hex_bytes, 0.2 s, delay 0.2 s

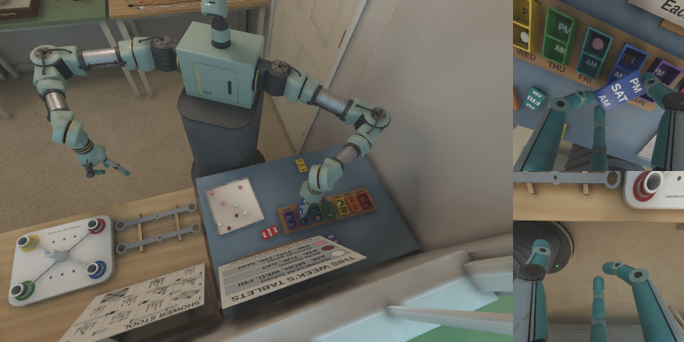R -532 860 444, 0 100 0, -98 0 21, 62, tips 0 -85 146, 13 8 147, -14 8 147. L 275 887 345, 7 100 7, -38 9 -92, 54, tips 0 74 146, 13 -6 147, -14 -6 146. Base. Camera 959, 7 88 47, 100 -7 0

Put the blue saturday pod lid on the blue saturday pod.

8008008008008008009208008008008008008008008008007C98418267F8815635B98800800800800800800800800800800800800
